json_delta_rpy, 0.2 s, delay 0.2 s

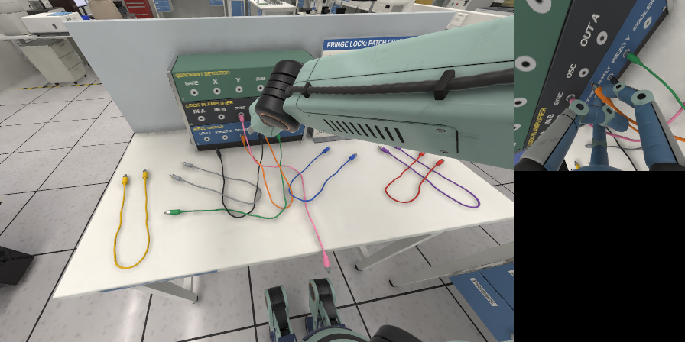R 524 117 996, 77 -1 -64, -64 -1 -77, 21, tips 0 29 108, 11 7 145, -12 7 145. Base. Head -9 49. Camera 96 198 1276, 65 -10 -75, -15 -99 0

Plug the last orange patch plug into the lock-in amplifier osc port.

{"arm": {"grip": 0.04}}
